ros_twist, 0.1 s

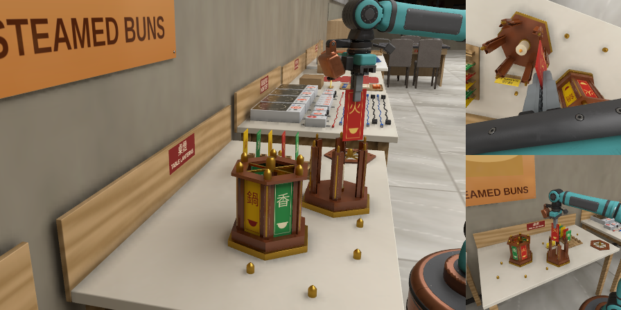R 518 272 354, 0 0 -100, -56 83 0, 2. Camera 417 1602 580, 32 -90 -29, -94 -33 0

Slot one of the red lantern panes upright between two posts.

twist: {linear: {x: 0.002, y: -0.001, z: -0.067}, angular: {x: 0.00, y: 0.00, z: 0.00}}
gripper: {position: 0.000}
